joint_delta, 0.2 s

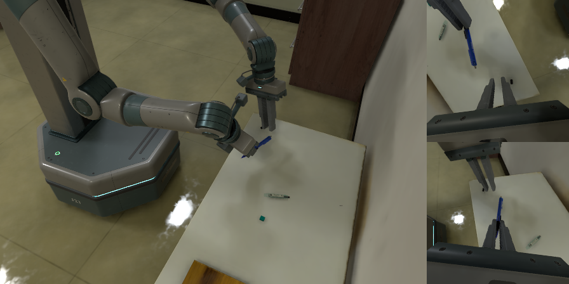R joints 17 0 1 84 33 -85 116, 633 -110 72, 25 53 -81, 90 -43 0, 10. L joints 42 16 -66 75 -144 70 -62, 656 50 42, 25 -12 -96, -87 41 -28, 19. Torso joints 539. Camera 748 -750 748, -24 66 -71, 93 36 2

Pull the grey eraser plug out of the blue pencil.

R500500500500500500500490 L471512504548415422546500
